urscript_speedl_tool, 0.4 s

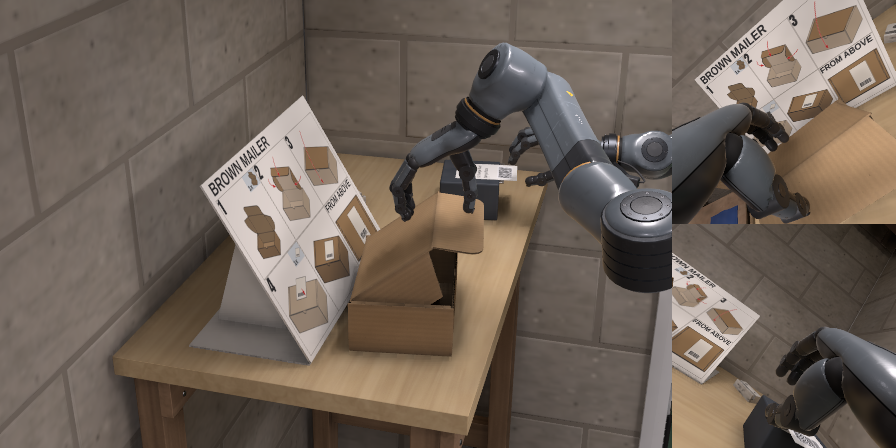R 323 649 1627, -77 62 18, -59 -79 18, 34, tips 17 22 123, 26 72 124, 6 72 124, -15 72 121. L 137 574 1304, 6 100 -1, 98 -6 -17, 70, tips 17 -3 124, 27 -89 125, 6 -90 125, -16 -90 121. Base. Camera 773, -1 42 91, 100 2 0

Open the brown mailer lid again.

speedl(in_tool([0.212, 0.070, 0.003, 0.05, 0.15, -0.21]), a=5) # right
rq_move(165) # right
set_thumb([0.000, 0.000, 0.000]) # right
set_index([0.000, 0.000, 0.000]) # right
set_middle([0.000, 0.000, 0.000]) # right
set_ring([0.000, 0.000, 0.000]) # right
speedl(in_tool([-0.064, -0.024, -0.059, 0.12, 0.10, 0.45]), a=5) # left
rq_move(81) # left
set_thumb([0.000, -0.008, 0.000]) # left
set_index([-0.001, 0.009, 0.000]) # left
set_middle([0.000, 0.007, 0.000]) # left
set_ring([0.000, 0.010, 0.001]) # left
set_base([0.000, 0.000, 0.003])
